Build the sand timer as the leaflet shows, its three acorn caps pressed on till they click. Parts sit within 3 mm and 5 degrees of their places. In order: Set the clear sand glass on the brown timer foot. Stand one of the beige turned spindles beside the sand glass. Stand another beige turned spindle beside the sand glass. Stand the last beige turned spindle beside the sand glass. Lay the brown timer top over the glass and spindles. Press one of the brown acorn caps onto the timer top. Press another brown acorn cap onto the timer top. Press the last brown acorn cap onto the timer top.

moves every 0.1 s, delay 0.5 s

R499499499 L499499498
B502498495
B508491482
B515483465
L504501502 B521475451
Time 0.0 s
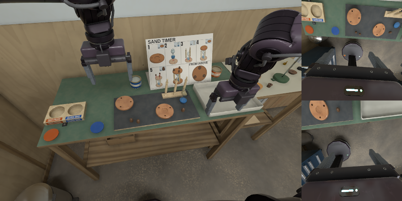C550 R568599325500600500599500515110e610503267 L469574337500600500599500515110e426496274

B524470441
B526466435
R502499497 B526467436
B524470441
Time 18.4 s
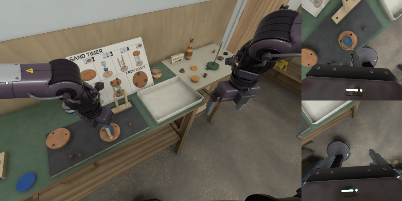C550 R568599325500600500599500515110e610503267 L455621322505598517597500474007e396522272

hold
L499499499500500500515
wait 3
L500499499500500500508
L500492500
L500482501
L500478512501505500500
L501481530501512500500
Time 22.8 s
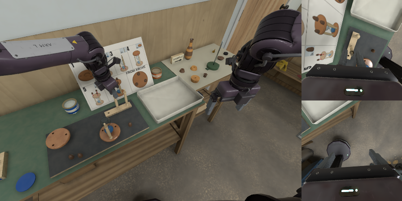C550 R568599324500600500599500515110e610503267 L456622365512598512570500429016e419528290

L492481481500504500500
L486488467500507500500
L481495459500509500500
L479498457500509500500e469491476
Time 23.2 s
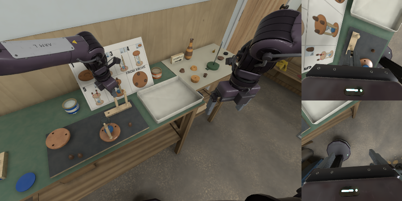C550 R568599324500600500599500515110e610503267 L456620365512598512570500429007e419527289

L480500457499509500500
L484500459499509500500
L489501465500508500500e476507481
L493501473500506500500e481509486
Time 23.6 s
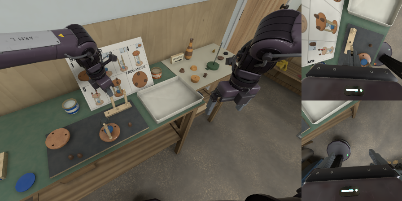C550 R568599324500600500599500515110e610503267 L451614353513598512563501423007e407522281

L495505482499504500500
L497508491
L499507496
hold
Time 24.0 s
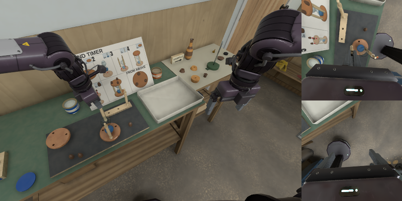C550 R568599325500600500599500515110e610503267 L445614338514598510554501416007e395521270

L500500499
hold
hold
hold
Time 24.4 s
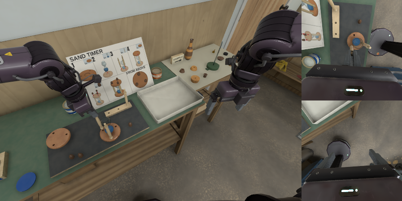C550 R568600325500600500599500515110e610503267 L443618331515599508549500413007e391523268

hold
L500501499
L500503499
L499504499
L499504499
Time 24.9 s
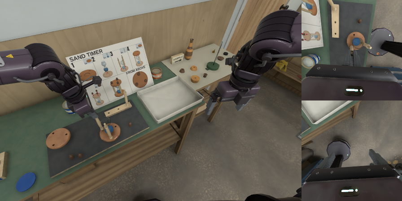C550 R568600325500600500599500515110e610503267 L443618331515599508549500413007e391523268

L500504499
L500504499
L500504499
L500503498
hold
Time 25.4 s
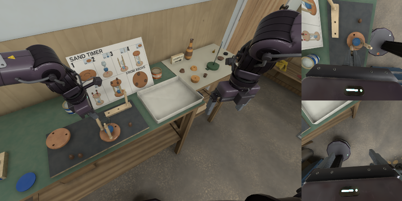C550 R568600325500600500599500515110e610503267 L443619331515599508549500413007e391524269

L499500499
hold
hold
hold
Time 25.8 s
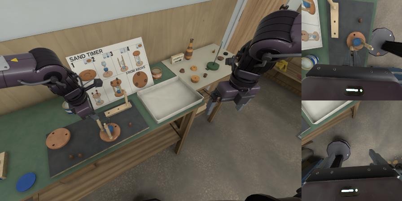C550 R568600325500600500599500515110e610503267 L443621331515599508549500413007e391525269

hold
L500500498500500500514
hold
hold
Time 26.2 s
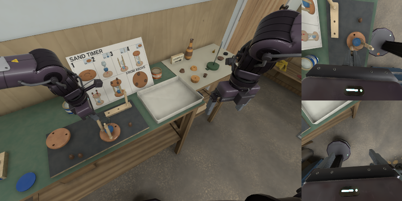C550 R568600325500600500599500515110e610503267 L443621331515598508549500413007e391525269

hold
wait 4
L500493500
L500483500
L505477508501502499505
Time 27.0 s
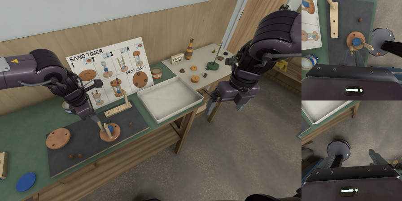C550 R568600325500600500599500515110e610503267 L443622331515599508549500413021e391525269

L514479522502504497500
L522484532501506496500e524494521
L524489537501507496500e529496525
L525492539502507496500e530500525
L525495538502508495500
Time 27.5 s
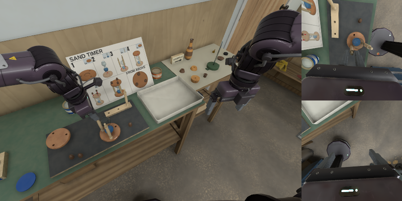C550 R568600325500600500599500515110e610503267 L444617332515598509549500413021e392523269

L525497537503508495500
L524499537503507496500
L521501534502506496500
L518504528502505496500
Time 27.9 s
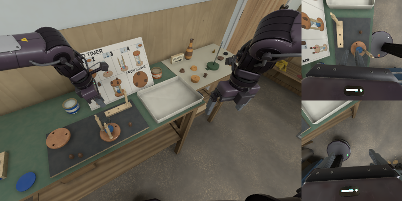C550 R568599325500600500599500515110e610503267 L454610349523597509539499408026e403521278

L512506519502504497500
L506508509
L501508503
hold
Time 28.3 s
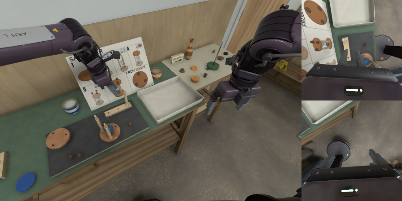C550 R568599325500600500599500515110e610503267 L464610364529595508530499404026e418525289

L499501498
hold
hold
hold
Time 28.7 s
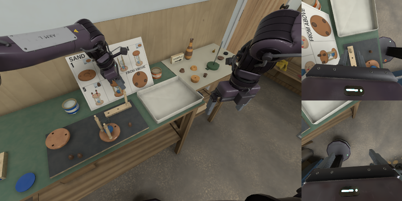C550 R568599324500600500599500515110e610503267 L469613372533594508525500403026e425530292

hold
hold
hold
hold
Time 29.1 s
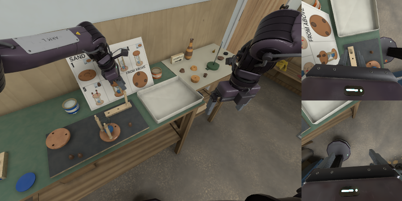C550 R568599324500600500599500515110e610503267 L469614372533594508525500403026e425530292

L499499498
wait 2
L499507498
L499515498
L498517498
L499514498
L499508498
hold
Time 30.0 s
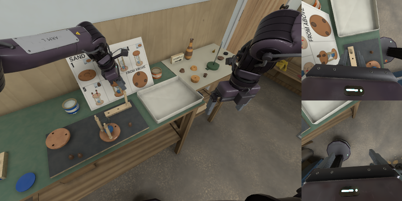C550 R568599324500600500599500515110e610503267 L469614372533594509525500403026e425531292

hold
L499499498500500500474
hold
hold
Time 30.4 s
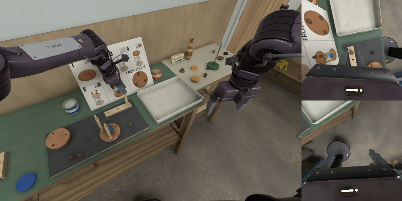C550 R568599324500600500599500515110e610503267 L469621372533594508525500403026e425534293

hold
hold
hold
L499498498
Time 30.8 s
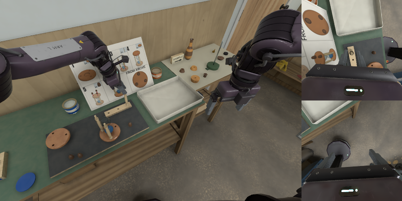C550 R568599324500600500599500515110e610503267 L469621372533594508525500403022e425534293

L499488497
L499478495
L494476481500504500500e487481491
L489480465500507500500e473479484
L486487457500509499500e466484480
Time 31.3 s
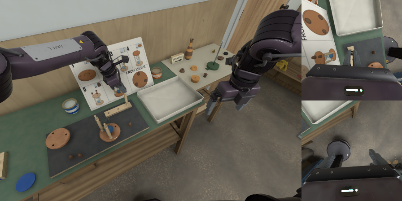C550 R568599324500600500599500515110e610503267 L469621372533594508525500403006e425534293

L485494454500510499500e467489479
L485500454499510500500
L487504456499509500500
L490507463499508500500
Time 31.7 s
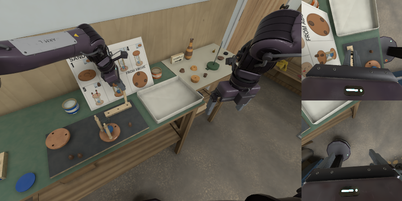C550 R568600324500600500599500515110e610503266 L466612364533594507520501402007e416526288

L491508472500506500500
L494510482500504500500
L497511491
L499508496
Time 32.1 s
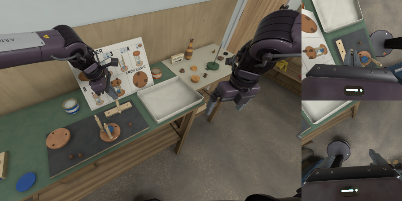C550 R568599325500600500599500515110e610503267 L461611348534594503507500400007e402522278

hold
hold
L499499498
hold
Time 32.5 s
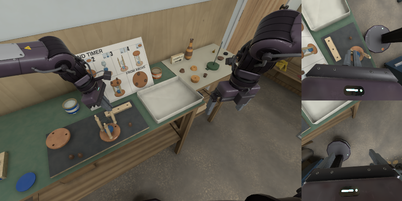C550 R568599325500600500599500515110e610503267 L458616337534594500499500400007e397524275

hold
hold
hold
hold
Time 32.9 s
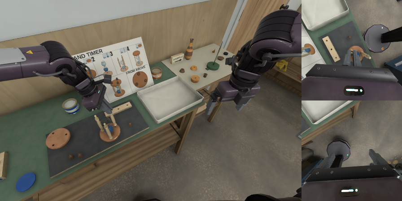C550 R568599325500600500599500515110e610503267 L458617337534594500499500400007e397524275

L500499499
L501499500
hold
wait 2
L499501498
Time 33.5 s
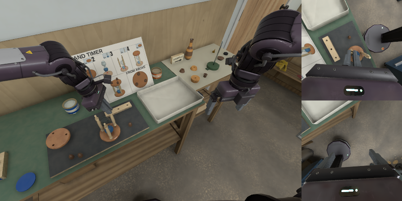C550 R568599325500600500599500515110e610503267 L458617337534594500499500400007e397524275

L499503498
L500504499
L500504499
L500504499
L500504499
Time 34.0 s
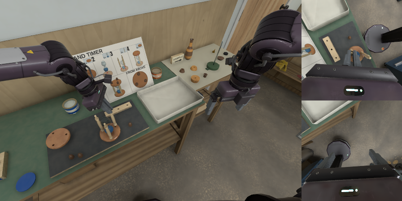C550 R568599325500600500599500515110e610503267 L458617337534594500499500400007e397524275

L500499499
hold
L500499499
hold
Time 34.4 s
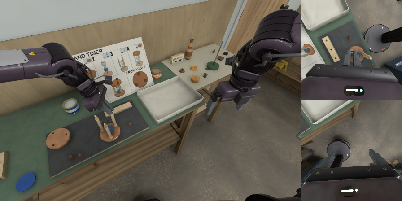C550 R568599325500600500599500515110e610503267 L458619337534594500499500400007e398525276

hold
hold
hold
L499499499
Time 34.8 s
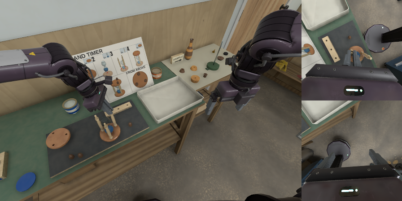C550 R568600325500600500599500515110e610503267 L458619337534594500499500400007e398525275

L499498498
L499499498
L499502499
L499504499
L500504499
L500504499
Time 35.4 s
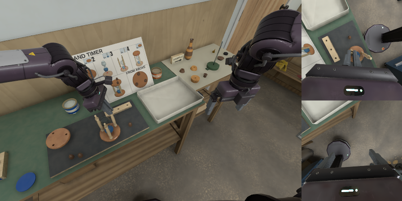C550 R568599325500600500599500515110e610503267 L458619337534594500499500400007e397525275

L499503499
hold
L500499499
hold
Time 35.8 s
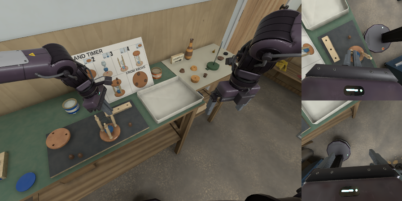C550 R568599325500600500599500515110e610503267 L458620337534594500499500400007e397526276

hold
hold
hold
hold
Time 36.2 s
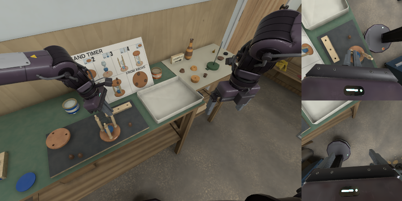C550 R568599325500600500599500515110e610503267 L458621337534594500499500400007e397526276

L499499498500500500514
hold
hold
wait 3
L499496499500500500540
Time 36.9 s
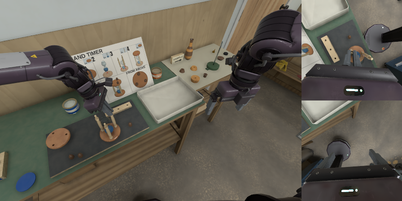C550 R568599325500600500599500515110e610503267 L458621337534594500499500400008e397526276

L497485498500501500540
L490479496501502500540
L472488490501506502540
L457500485501510503540e486501486
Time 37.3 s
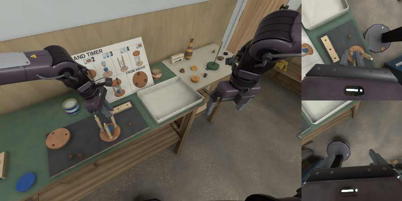C550 R568599325500600500599500515110e610503267 L458621337534594500499500400021e397526276

L451506484501512504532e483510486
L450510484501512504500e484513487
L451512484501512504500e486513488
L452514484501512504500
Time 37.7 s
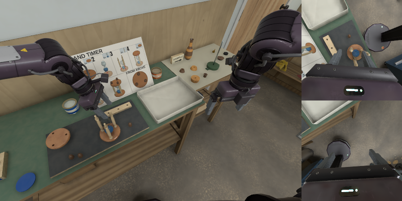C550 R568600325500600500599500515110e610503267 L449615334532595498493501400085e394523272

L453516484501511504500e490509489
L454517485501511505500e491511491
L455520485501512505500
L458522486501511504500e494511494
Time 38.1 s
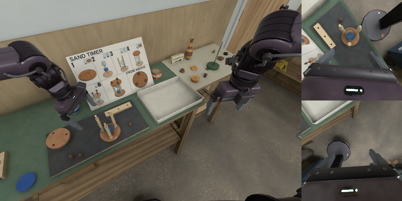C550 R568599325500600500599500515110e610503267 L428620328526596495474502403110e387528264

L465520488501509503500e495514496
L474517491501507503500
L485514495500504502500
L494511497500502501500
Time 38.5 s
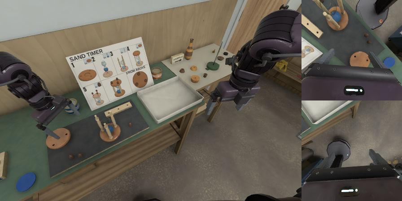C550 R568600325500600500599500515110e610503267 L408628321519598492457501410110e382532259

L498506499e499508501
L500502499e500507502
Le501504503
hold
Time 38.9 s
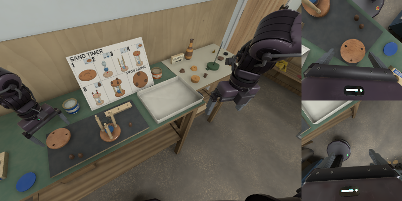C550 R568599325500600500599500515110e610503267 L398635318516598491450500414110e380536256

hold
hold
hold
hold
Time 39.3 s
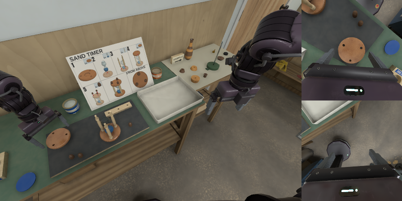C550 R568599325500600500599500515110e610503267 L398637318515598491449500414110e379539256

hold
L501499499
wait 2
L501509499
L501518498
L500520498
L500517499
L500510499
hold
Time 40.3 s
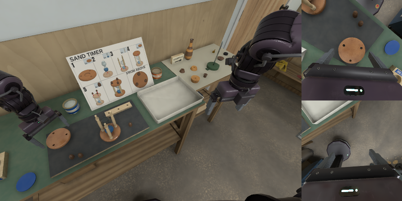C550 R568600325500600500599500515110e610503267 L398638319515598491449500414110e379540257

hold
L501498498500500500460
L501499499500500500460
L500499499500500500460
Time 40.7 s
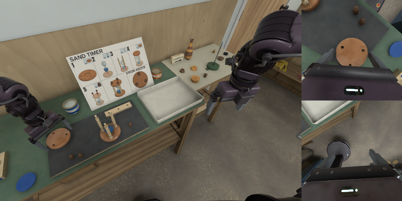C550 R568600325500600500599500515110e610503267 L398646318515598491449500414110e380543258

hold
L500499499500500500460
L501499499500500500490
L501497499500500500490
